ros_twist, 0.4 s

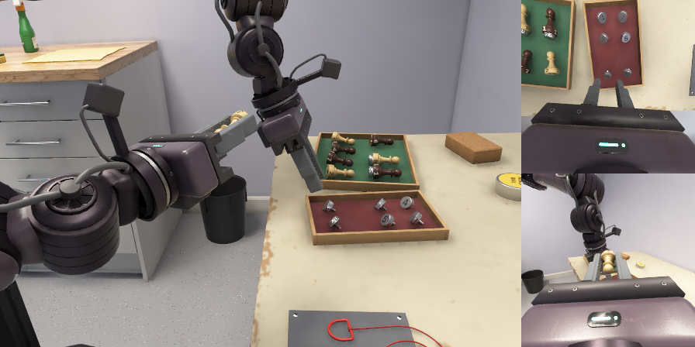R 445 284 194, -14 98 11, 97 11 21, 26. L 435 441 65, 33 23 -91, 58 -81 1, 29. Camera 803 -10 350, -67 61 -43, 69 72 -5

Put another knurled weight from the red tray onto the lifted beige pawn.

right_twist: {linear: {x: -0.003, y: 0.001, z: -0.001}, angular: {x: 0.31, y: -1.52, z: -0.22}}
right_gripper: {position: 0.000}
left_twist: {linear: {x: -0.001, y: 0.000, z: -0.002}, angular: {x: 0.00, y: 0.00, z: 0.03}}
left_gripper: {position: 0.029}
